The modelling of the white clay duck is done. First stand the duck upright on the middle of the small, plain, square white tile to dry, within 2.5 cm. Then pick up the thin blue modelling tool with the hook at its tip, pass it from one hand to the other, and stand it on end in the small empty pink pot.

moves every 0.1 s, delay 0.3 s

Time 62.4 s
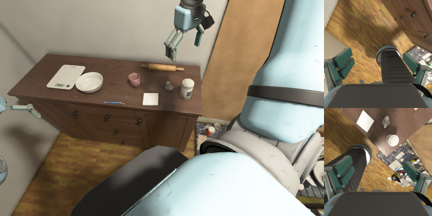C556 R525580362500600500579500561120e556502315 L381611301500600500579500561120e415572256

hold
R501500501
R504501503501500502500
R510504508502500504500
R516507513504500506500
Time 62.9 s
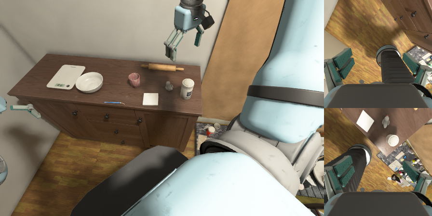C556 R525580362500600500579500561120e556502315 L381611301500600500579500561120e415572256

R521512518506499509500
R523517521508499511500
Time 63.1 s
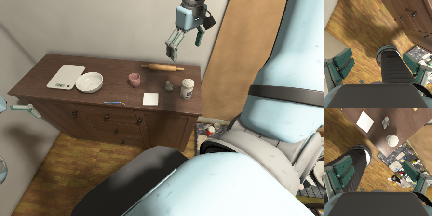C556 R526581363498600501579501561120e558503315 L381611301500600500579500561120e415572256

R524523522509499513500
R521529522510499514500
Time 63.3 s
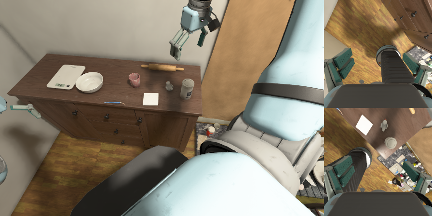C556 R530583366493600504579504561120e563506316 L381611301500600500579500561120e415572256

R515534521511499514500
R508538520512499515500
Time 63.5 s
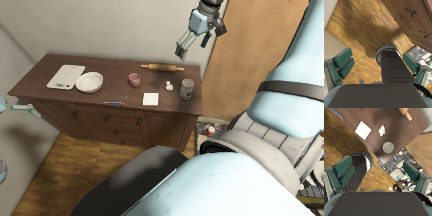C556 R535587371483598509578508562120e572512316 L381611301500600500579500561120e415572256

R499538517512500515500
R491538514512500515500
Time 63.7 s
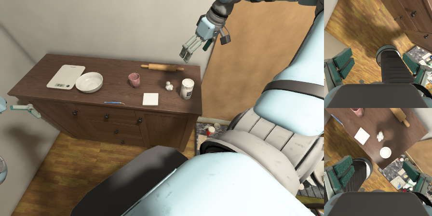C556 R539593375472595516576512564120e583522316 L380611301500600500579500561120e415572256

R484534511512500513500e510565494
R478531509511500513500e504562492
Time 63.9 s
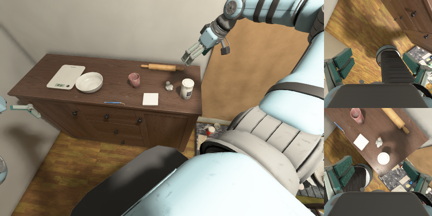C556 R540601379461589523574516565120e591534316 L380611301500600500579500561120e415572256

R476524507510500511500
R477519505508500509500
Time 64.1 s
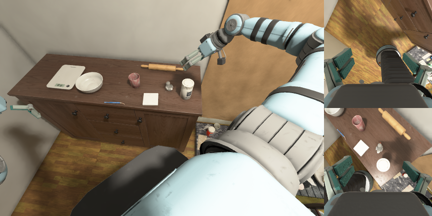C556 R538609382452583529572518567120e596549314 L380611301500600500579500561120e415572256

R482512503506501506500
R489507501504501504500
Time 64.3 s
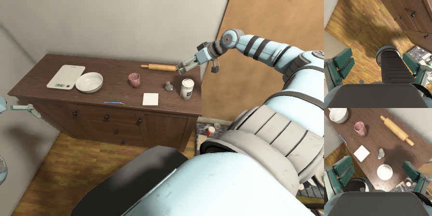C556 R534615383445576535570520568120e597562313 L380611301500600500579500561120e415572256

R495502500
R499500500501500501500
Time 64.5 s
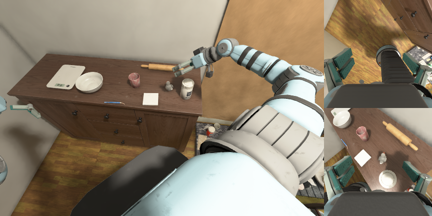C556 R529619384440571538569520570120e595572311 L381611301500600500579500561120e415572256

hold
R500500500
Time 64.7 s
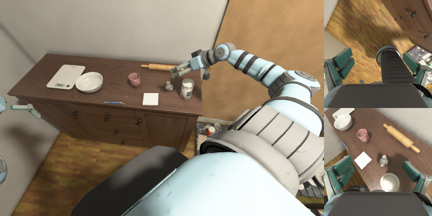C556 R527620385439568541569520570120e595576311 L381611301500600500579500561120e415572256

R500500500500500500460
R501502504500501499460
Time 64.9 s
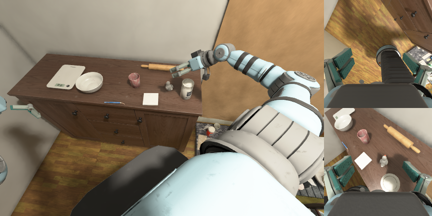C556 R527620385439568541569520570120e594576311 L381611301500600500579500561120e415572256

R504505510500502498460
R509511521499505496500
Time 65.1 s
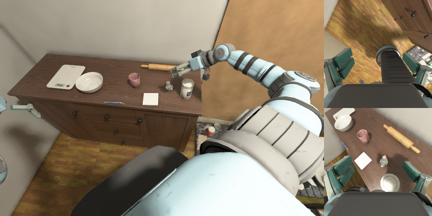C556 R527620385439568541569520570120e594576310 L381611301500600500579500561120e415572256

R512518532498509494500
R509528535495513491500 L500500500
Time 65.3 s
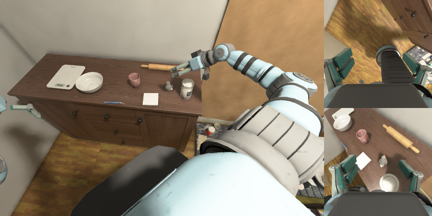C556 R528621386440568541570520569096e594577311 L381611301500600500579500561120e415572256

R503536532491516488500
R492538517486517486500
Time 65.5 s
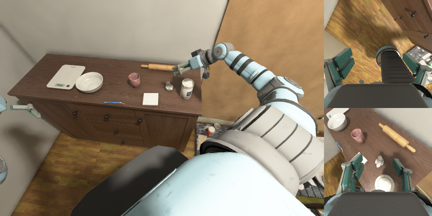C556 R530623391443570543573518566078e590582312 L381611301500600500579500561120e415572256

R481536501482516484500
R474525486483514484500
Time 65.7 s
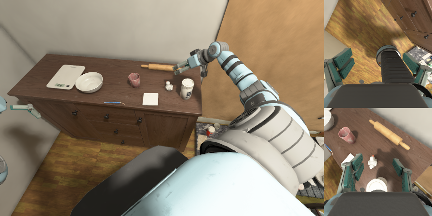C556 R532630399452576543579517559078e580590315 L380611301500600500579500561120e415572256

R472514477484512485500
R478505478488509488500
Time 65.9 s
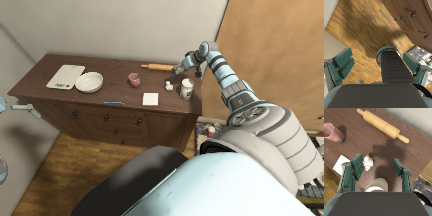C556 R529638401464585538587516547078e567594320 L380611301500600500579500561120e415572255

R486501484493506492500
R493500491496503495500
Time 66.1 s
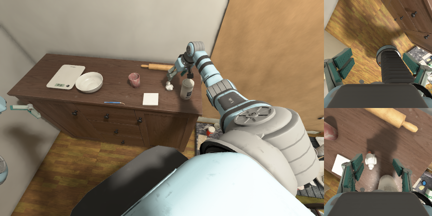C556 R524643397477593529592511538078e556595322 L381611301500600500579500561120e415572255

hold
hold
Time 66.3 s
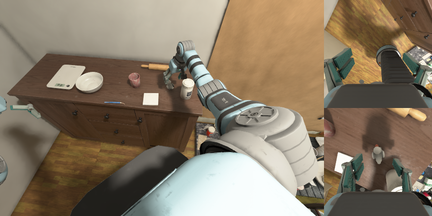C556 R519644393485596523595507532078e548596323 L381611301500600500579500561120e415572256

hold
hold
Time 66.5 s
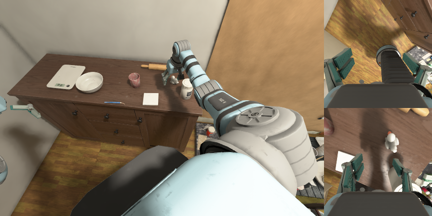C556 R518644392488597522595505530078e545596323 L381611301500600500579500561120e415572256

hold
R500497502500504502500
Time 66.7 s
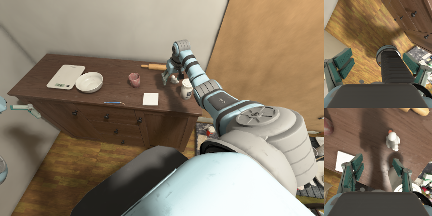C556 R518644392489597521595505530078e544596323 L381611301500600500579500561120e415572256

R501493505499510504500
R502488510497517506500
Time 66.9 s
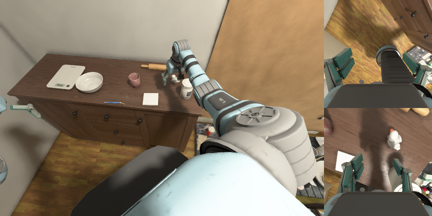C556 R518644392489597521595505530078e544596323 L381611301500600500579500561120e415572256

R502484514496523508500
R502482516495527510500
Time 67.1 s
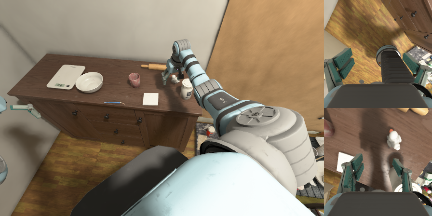C556 R518643393488597522596507526078e544596324 L381611301500600500579500561120e415572256

R503482516494530511500
R503484514494531511500
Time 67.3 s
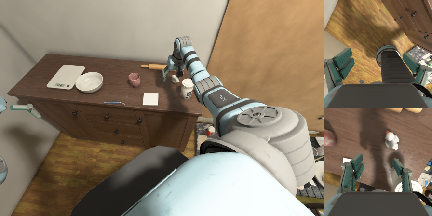C556 R519641395486597521599512512078e544593325 L381611301500600500579500561120e415572256

R504487513494531510500
R504490512494530510500
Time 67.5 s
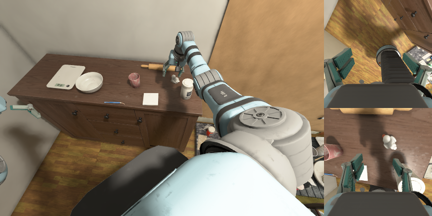C556 R519637399482596520598520490078e543589328 L381611301500600500579500561120e415572256

R504492510494531511500
R505494509493531511500
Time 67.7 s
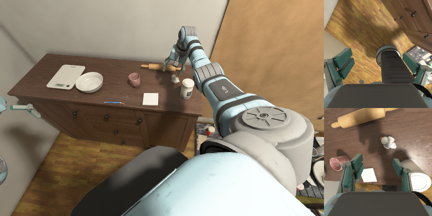C556 R520634401479596520591526467078e542584331 L381611301500600500579500561120e415572256

R506497508493530510500
R506499507493530510500
